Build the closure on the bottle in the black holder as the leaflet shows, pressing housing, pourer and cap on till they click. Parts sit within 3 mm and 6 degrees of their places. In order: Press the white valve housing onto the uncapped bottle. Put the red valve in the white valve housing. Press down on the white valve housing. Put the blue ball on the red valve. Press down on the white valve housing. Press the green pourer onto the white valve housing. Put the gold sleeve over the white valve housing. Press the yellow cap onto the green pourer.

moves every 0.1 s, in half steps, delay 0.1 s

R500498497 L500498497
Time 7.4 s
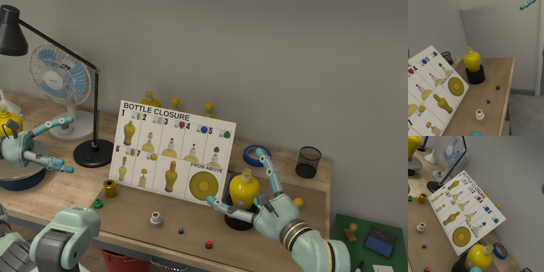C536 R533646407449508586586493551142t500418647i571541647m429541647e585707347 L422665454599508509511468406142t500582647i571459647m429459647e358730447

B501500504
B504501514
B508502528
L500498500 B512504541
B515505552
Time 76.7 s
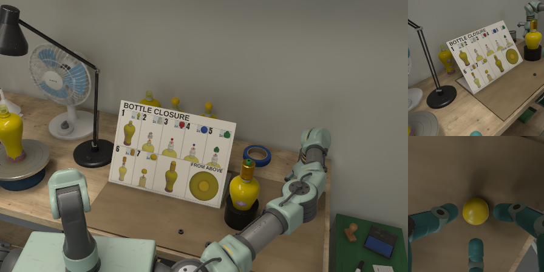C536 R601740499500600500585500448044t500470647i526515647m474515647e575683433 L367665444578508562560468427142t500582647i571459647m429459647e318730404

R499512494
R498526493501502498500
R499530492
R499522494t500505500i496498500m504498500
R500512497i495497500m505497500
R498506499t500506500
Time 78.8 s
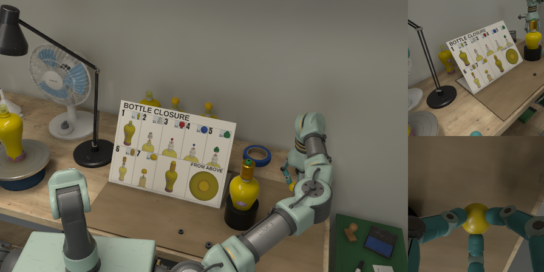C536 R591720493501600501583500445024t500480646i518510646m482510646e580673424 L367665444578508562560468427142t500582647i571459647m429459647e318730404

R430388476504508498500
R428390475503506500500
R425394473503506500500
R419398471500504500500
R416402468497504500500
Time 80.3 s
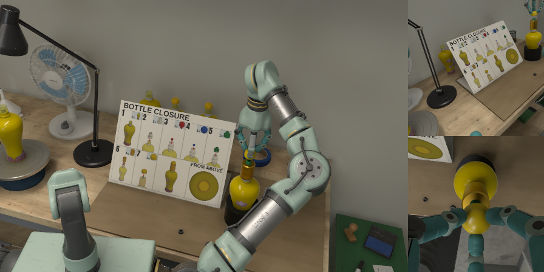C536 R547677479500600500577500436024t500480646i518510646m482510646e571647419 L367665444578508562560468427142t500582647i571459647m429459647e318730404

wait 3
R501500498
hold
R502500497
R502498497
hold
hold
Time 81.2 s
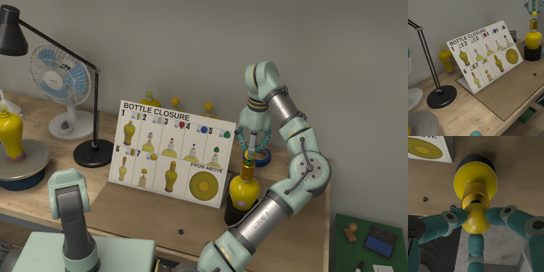C536 R548677479500600500577500436024t500480646i518510646m482510646e571647419 L367665444578508562560468427142t500582647i571459647m429459647e318730404

R500510497
R498522499503500500500
R498528499
R500524497
R501522496
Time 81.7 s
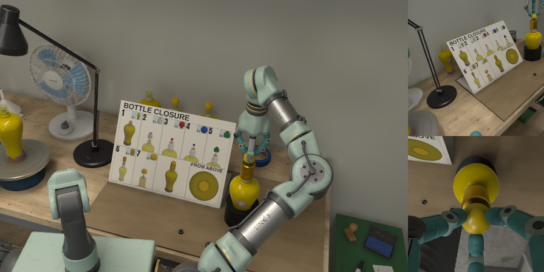C536 R547681479500600501577500436024t500480646i518510646m482510646e573650419 L367665444578508562560468427142t500582647i571459647m429459647e318730404

R502520497
R501522498
R501524498
R501530498
R503536500
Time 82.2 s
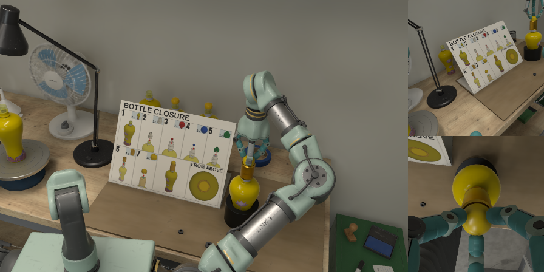C536 R547684478501600502577501436025t500481646i519510646m483511646e575653419 L367665444578507562560468427142t500582647i571459647m429459647e318730404

R503534500
hold
R506520499
R506508499
R506496499
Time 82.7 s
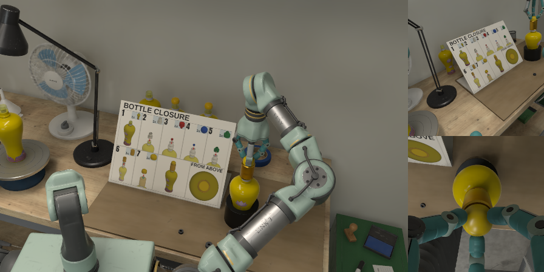C536 R547684479501600502577501436025t500481646i519511645m483511645e575653419 L367665444578507562560468427142t500582647i571459647m429459647e318730404

R504488498
R502486497
hold
hold
Rt500504498i494497498m508496497
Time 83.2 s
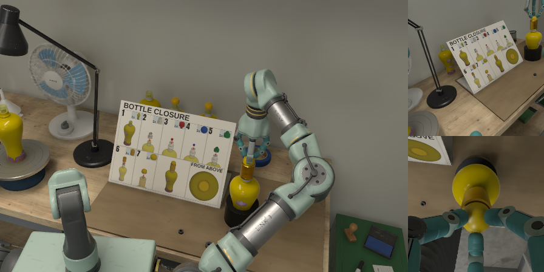C536 R547682479500600501577501436017t500485645i515508645m485508645e574651419 L367665444578508562560468427142t500582647i571459647m429459647e318730404

Rt500500499i497499499m504499499
hold
Rt500499501
hold
hold
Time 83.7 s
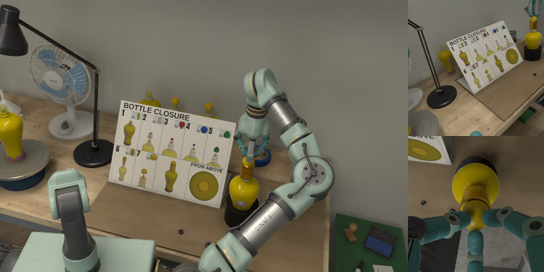C536 R547682479500600501577500436016t500485644i515508645m486508645e574651419 L367665444578508562560468427142t500582647i571459647m429459647e318730404

R501488498i498499499m502499499
R506472499t500492501i505504500m495504500
R515448504504500498500t500478502i518511502m482511502
R525432507509502494500t500472501i525515502m475515502
R534428506514504491500t500478500i521512501m479512501
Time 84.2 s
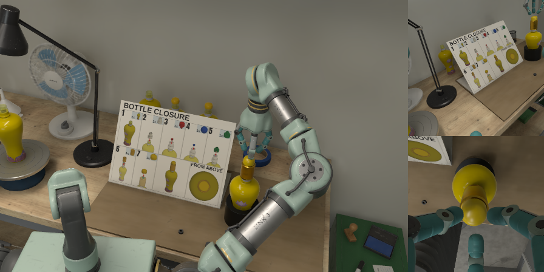C536 R549677479501600502577501436039t500471647i523513646m477513646e572648419 L367665444578508562560468427142t500582647i571459647m429459647e318730404

R539434502520506487500t500489500i512507500
R536448495526506482500t500496500
R529462489530508478500m498501500
R522474481533510477500
R520480477534510478500
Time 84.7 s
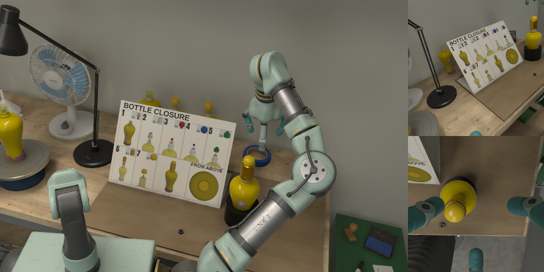C536 R556665480514597519574503433075t500454647i539523646m461523646e571642413 L367665444578508562560468427142t500582647i571459647m429459647e318730404

R521482476536508480500
R523484477536506480500
R527484478537506481500
R530484480537504481500
R535484481539502482500
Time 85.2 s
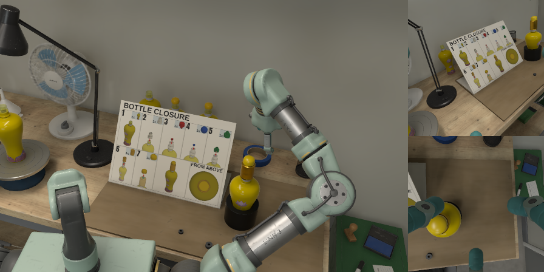C536 R561661476530585544571511431075t500454646i539523646m461523646e579646403 L367665444578508562560468427142t500582647i571459647m429459647e318730404

R536484482538500484500
R539482489537500485500
R538480496534502486500
R532482502527502488500
R523486503520502490500
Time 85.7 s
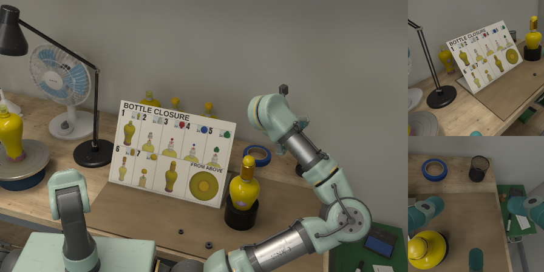C536 R570657475540565565573521434075t500454646i539523646m461523646e587655394 L367665444578508562560468427142t500582647i571459647m429459647e318730404

R514492501
hold
hold
hold
hold
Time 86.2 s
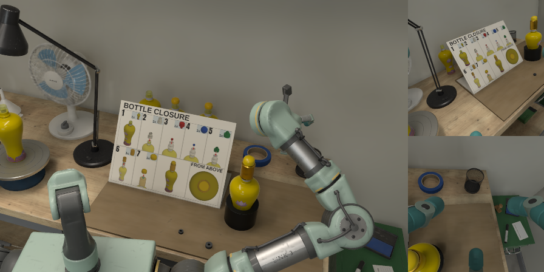C536 R572655475543559569573523435075t500454646i539523646m461523646e589658393 L367665444578508562560468427142t500582647i571459647m429459647e318730404

hold
hold
hold
hold
hold
